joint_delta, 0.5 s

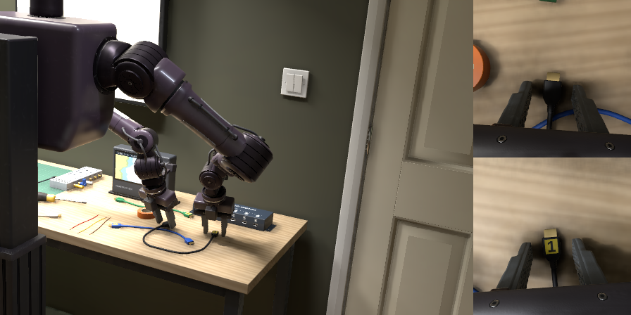R joints 24 51 -49 91 -47 -38 87, 497 -269 769, 34 4 -94, 13 -99 0, 44. L joints 70 -6 -116 67 -46 -30 143, 484 -114 770, 39 -12 -91, -30 -95 0, 44. Torso joints 784. Base. Camera -1075 -833 1466, 92 30 -27, 33 -94 8

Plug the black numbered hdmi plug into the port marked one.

R501493496488510501491500 L499500500497502501498500
